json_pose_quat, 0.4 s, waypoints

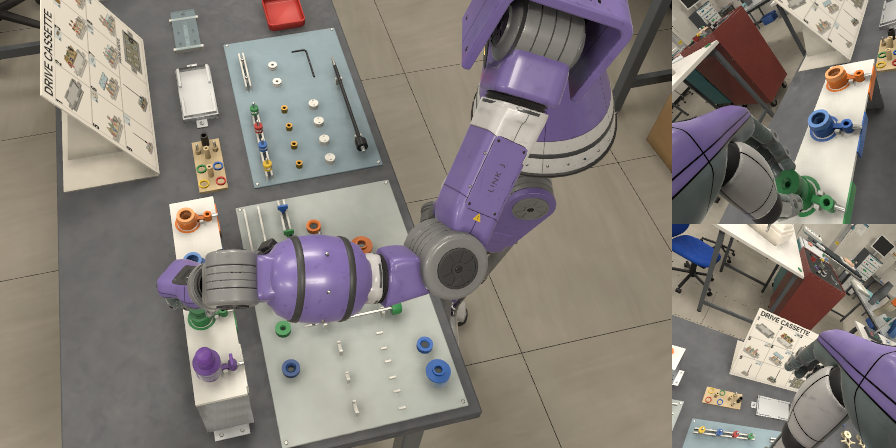R 356 3 479, 0 0 -100, 100 0 0, 96, tips 15 -12 123, 21 106 124, 4 106 125, -13 107 122. L 458 442 165, 0 -1 -100, -90 43 0, 23, tips 15 -28 124, 23 -66 126, 7 -66 126, -10 -43 56. Base. Camera 191 944 1141, 6 -57 -82, -99 -11 0
{"right": {"position": [0.356, 0.003, 0.479], "rotation": [0.000, 0.707, 0.707, -0.001], "gripper": 0.096, "thumb": [0.015, -0.012, 0.123], "index": [0.021, 0.106, 0.124], "middle": [0.004, 0.106, 0.125], "ring": [-0.013, 0.107, 0.122]}, "left": {"position": [0.458, 0.442, 0.165], "rotation": [0.005, 0.535, -0.845, 0.004], "gripper": 0.023, "thumb": [0.015, -0.028, 0.124], "index": [0.023, -0.066, 0.126], "middle": [0.007, -0.066, 0.126], "ring": [-0.010, -0.043, 0.056]}, "base": [0.000, 0.000, 0.000]}

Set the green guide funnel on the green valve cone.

{"right": {"position": [0.355, 0.003, 0.480]}, "left": {"position": [0.460, 0.444, 0.162], "rotation": [0.001, 0.535, -0.845, 0.002], "gripper": 0.009, "thumb": [0.015, -0.035, 0.123], "index": [0.023, -0.063, 0.125], "middle": [0.006, -0.060, 0.124], "ring": [-0.011, -0.043, 0.056]}}
